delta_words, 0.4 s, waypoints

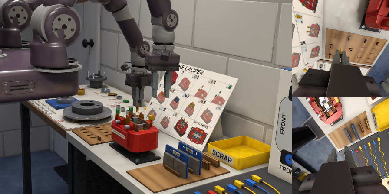R 57 301 1220, -1 100 0, 98 1 22, 28. L -15 439 1601, 0 100 -1, -84 -1 -54, 9. Base. Camera 557, 1 25 97, 100 -4 0

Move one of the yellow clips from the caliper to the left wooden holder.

R right 0 L left 8 down 41 away 82 tipaway 1 close 9 B500500500
